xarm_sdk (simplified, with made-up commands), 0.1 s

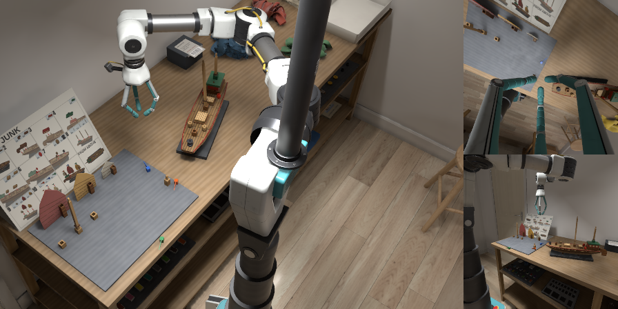R 538 -225 318, 1 -1 -100, -20 -98 1, 20, tips 0 -17 199, 14 8 199, -14 8 200. Base. Camera -233 734 1524, 27 -59 -76, -89 -46 5
arm.set_servo_cartesian([537.7, -224.9, 317.7, 179.7, -0.4, -11.8])
arm.set_gripper_position(98)
arm.move_thumb(0.0, -16.8, 199.2)
arm.move_index(14.1, 8.3, 199.4)
arm.move_middle(-14.0, 8.1, 199.8)
base.move(0.0, 0.0, 0.0)

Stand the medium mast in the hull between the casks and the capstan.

arm.set_servo_cartesian([551.6, -142.4, 301.3, 180.2, -0.6, -10.7])
arm.set_gripper_position(99)
arm.move_index(14.6, 8.2, 199.4)
arm.move_middle(-14.1, 8.2, 199.8)
base.move(0.0, 0.1, 0.0)
